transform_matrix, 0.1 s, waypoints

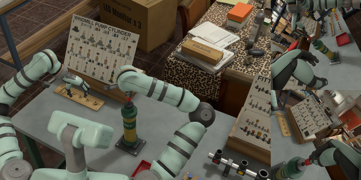R 465 -119 340, 1 0 -100, 100 0 1, 0, tips 13 38 104, 20 44 106, 5 43 105. L 466 92 322, 1 0 -100, -17 99 0, 46, tips 13 -10 105, 20 -69 105, 5 -69 105. Base. Camera -414 -245 1214, 72 8 -69, 10 -100 -1
right matrix: -0.004 1.000 0.007 0.465 1.000 0.004 0.001 -0.119 0.001 0.007 -1.000 0.340; gripper: 0.000; thumb: 0.013 0.038 0.104; index: 0.020 0.044 0.106; middle: 0.005 0.043 0.105
left matrix: -0.985 -0.170 0.007 0.466 -0.170 0.985 -0.004 0.092 -0.006 -0.005 -1.000 0.322; gripper: 0.046; thumb: 0.013 -0.010 0.105; index: 0.020 -0.069 0.105; middle: 0.005 -0.069 0.105
base: 0.000 0.000 0.000

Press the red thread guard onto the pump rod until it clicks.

right matrix: -0.002 1.000 -0.002 0.470 1.000 0.002 0.002 -0.124 0.002 -0.002 -1.000 0.350; gripper: 0.005; thumb: 0.013 0.026 0.106; index: 0.021 0.056 0.107; middle: 0.006 0.054 0.107
left matrix: -0.985 -0.175 0.003 0.468 -0.175 0.984 -0.006 0.090 -0.002 -0.006 -1.000 0.322; gripper: 0.047
